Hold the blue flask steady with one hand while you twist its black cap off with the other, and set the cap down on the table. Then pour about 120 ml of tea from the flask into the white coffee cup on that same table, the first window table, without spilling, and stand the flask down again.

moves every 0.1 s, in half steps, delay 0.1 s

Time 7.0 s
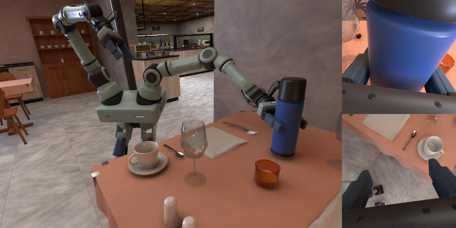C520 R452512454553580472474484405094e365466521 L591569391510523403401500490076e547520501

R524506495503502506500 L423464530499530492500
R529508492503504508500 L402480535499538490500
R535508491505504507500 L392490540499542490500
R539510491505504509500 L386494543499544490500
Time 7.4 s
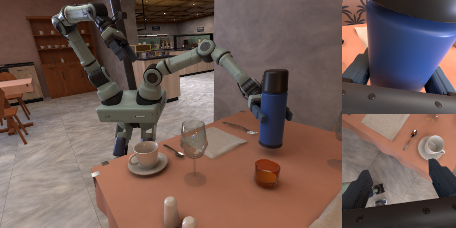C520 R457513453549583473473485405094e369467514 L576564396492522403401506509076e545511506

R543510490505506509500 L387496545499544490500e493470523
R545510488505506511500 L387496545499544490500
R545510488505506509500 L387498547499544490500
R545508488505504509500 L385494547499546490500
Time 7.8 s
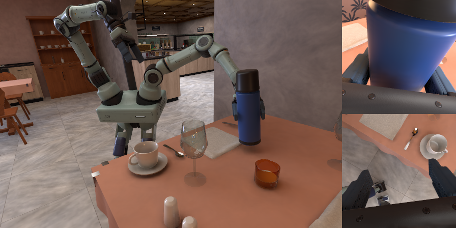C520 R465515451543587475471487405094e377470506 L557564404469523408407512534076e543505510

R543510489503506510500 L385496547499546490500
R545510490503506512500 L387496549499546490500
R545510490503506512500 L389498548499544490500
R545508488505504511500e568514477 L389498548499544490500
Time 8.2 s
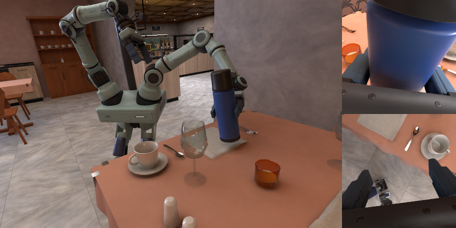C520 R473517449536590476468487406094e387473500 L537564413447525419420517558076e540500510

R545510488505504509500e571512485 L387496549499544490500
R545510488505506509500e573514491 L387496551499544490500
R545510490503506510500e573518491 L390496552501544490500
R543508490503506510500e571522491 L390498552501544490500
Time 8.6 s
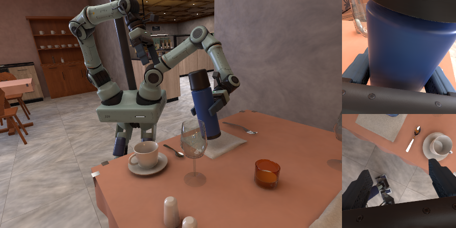C520 R482519447529593478466489407094e399475497 L515563422428529437441522578076e537495509

R539508491503504510500e567524491 L391498550499544490500
R535508490503504510500 L395498548499544492500
R529506492503504508500 L405498546499540492500
R526504495 L426496538499532494500
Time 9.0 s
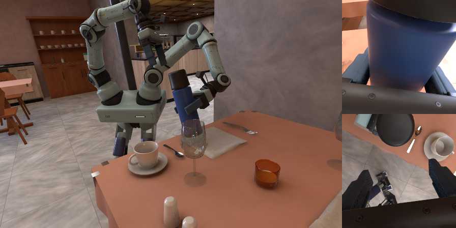C520 R487520445523595480465489407094e411480496 L500564430417533455461525589076e533490506

R520504495501502504500 L449496527499522494500e489490495
R514504496501502504500 L473498513e498496500
R510502497 Le500500502
L498498502
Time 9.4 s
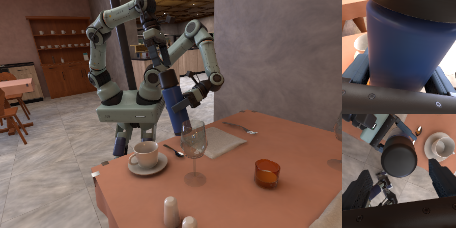C520 R490521445521596480464489408094e416482495 L493563433414535463471526592076e531489505

R502500500
hold
hold
hold
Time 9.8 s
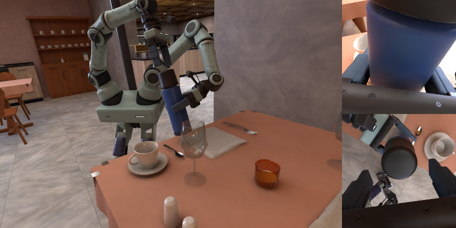C520 R490521444521596480463488408094e417483495 L493563433414535463471526592076e531489506

R504514498
R505528493
R511552489502500500500
R514570484
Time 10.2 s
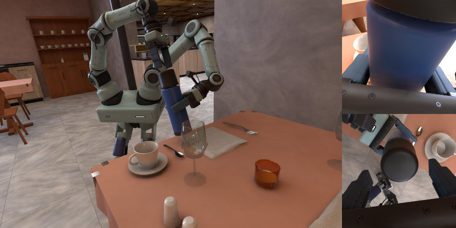C520 R491525444521596480464489408094e417484494 L493563433414535463471526592076e531489506

R516574484
R514568484e511512493
R511548491e510508497
R507530495
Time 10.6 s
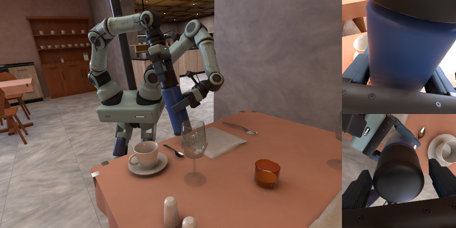C520 R494537441521596481464489407094e419486492 L493563433414535463471526592076e531489506

R504514498
hold
hold
R500500500500500500460
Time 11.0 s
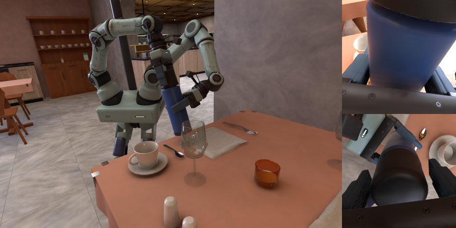C520 R494539440521596481463489408093e419487492 L493563433414535463471526592076e531489506

R500500500500500500460
R500500500500500500460
R498500500500500500490
R498500500500500500490
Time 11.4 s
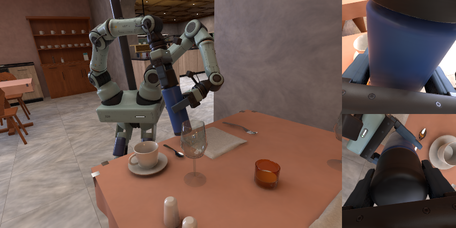C520 R495539440521596481463489408073e419487492 L493563433414535463471526592076e531489506

R498500500500500500490
hold
R500500500
hold
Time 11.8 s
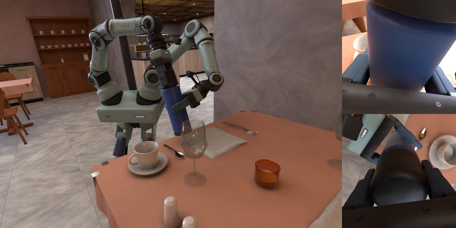C520 R494539440521596481464489408073e419487492 L493563433414535463471526592076e531489506

hold
hold
hold
R500500500496490502500
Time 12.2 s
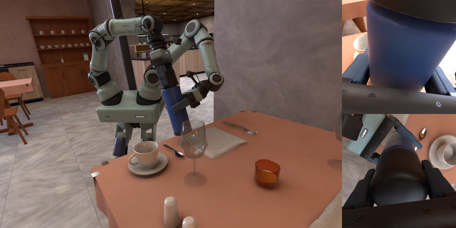C520 R494539440521596481463489408073e419487492 L493563433414535463471526592076e531489506

R500500500495476505500
R500500502489450509500 L500498502500502500500
R498500502484424516500
R498498502476396521500
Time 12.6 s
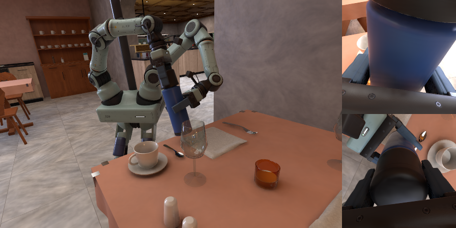C520 R495539440521596481482484403073e419487491 L493563433416534458466527590076e531488507

R498498502473378526500
R498498500471370528500
R500498500473372528500
R500498500473374526500
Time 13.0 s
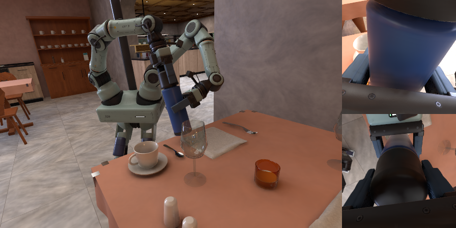C520 R495538440521596480563471427073e418488490 L493563433414535463471526592076e531489505

R498500502473374526500e492514481
R498500500473372526500
R498500500473374528500
R498498500475374527500
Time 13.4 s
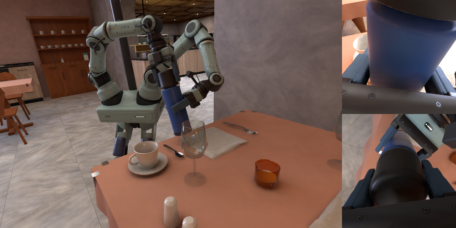C520 R494538440521596480596476487073e416491487 L493563433414535463471526592076e531489506

R498498502473374528500
R498500502473374528500
R498500502473374528500
R498500500473374528500
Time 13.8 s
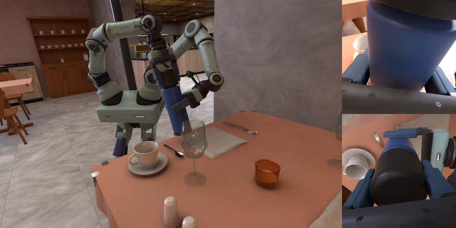C520 R494538441522596480574498568073e415492485 L493563433414534463471526592076e531489506

R498498500473374528500e500516486
R498498500473374528500
R498498500473374528500
R498500500473374528500
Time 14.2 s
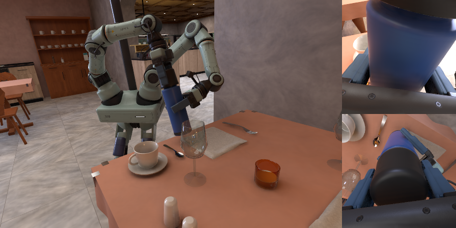C520 R494538440522596480515516597073e415495483 L493563433414534463471525592076e531489506

R498500502471374528500
R498500502471374528500
R498498500471374528500e501514490
R498498500471374528500
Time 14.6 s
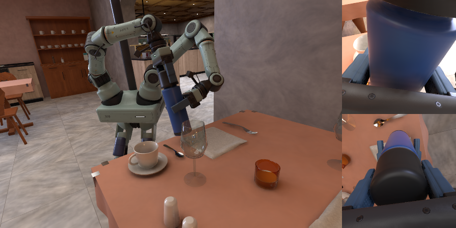C520 R494538441522596481442529576073e414496482 L493563433414534463471526592076e531489506

R498498500471374528500
R498498500471374528500
R498498500471374528500
R498498500471374528500
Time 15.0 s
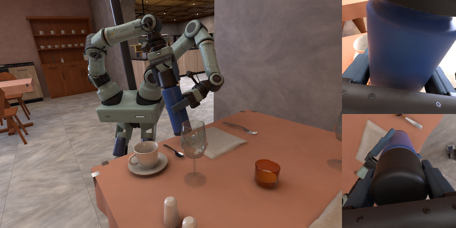C520 R494538441521596481402521499073e414498480 L493563433414534463471526592076e531489506

R498498500471374526500e501512492
R498498500471374526500
R498498500473380526515
R500498500480416519500
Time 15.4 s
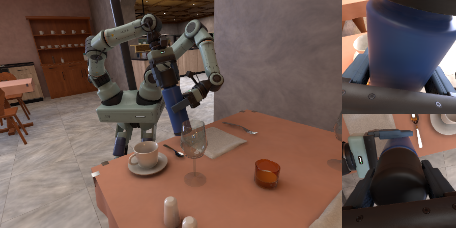C520 R494537441521596480428502431088e414500479 L493563433414535463471526592076e531489506

hold
hold
R500500502500498500500
hold
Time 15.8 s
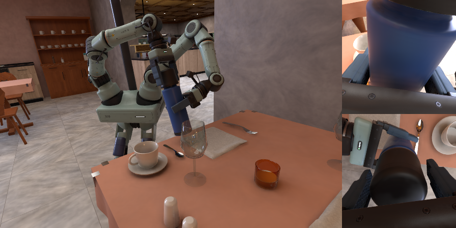C520 R494538441521596480436498423088e415500479 L493563433414535463471526592076e531489506

hold
hold
R500500500509538491500
R500500500516576484500
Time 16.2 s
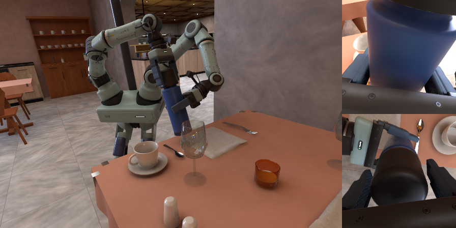C520 R494538441521596480433500426088e415500479 L493563433414535463471526592076e531489506

R498500500524606479500e500494502
R498498500523612477500
R500500500525614477500
R500500500525614477500
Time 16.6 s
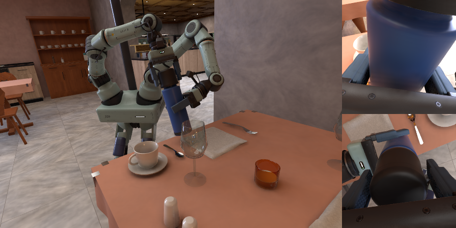C520 R494538441521596480403518483088e414498480 L493563433414535463471526592076e531489505

R500500502525614477500
R498498500522608479500e501494506
R496496499505578489500
R495494495486546504500
